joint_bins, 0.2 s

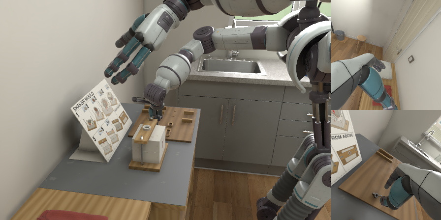R joints 95 31 -112 93 -114 99 -23, 667 -195 68, 0 0 -100, 1 -100 0, 15, tips 22 34 153, 23 83 155, 9 54 92. L joints 14 119 13 124 -106 80 -12, 600 499 606, 78 -4 -63, 19 -94 30, 119, tips 21 14 152, 30 -130 154, 6 -130 154. Torso joints 541. Base. Camera 345 1180 787, 18 -90 -41, -98 -20 1

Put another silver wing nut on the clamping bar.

125 127 127 125 126 125 128 19 128 129 128 129 126 128 128 128 128 128 128 128 128 128 128 128 255 128 128 128 128 128 128 128 128 128 128 128 128 128
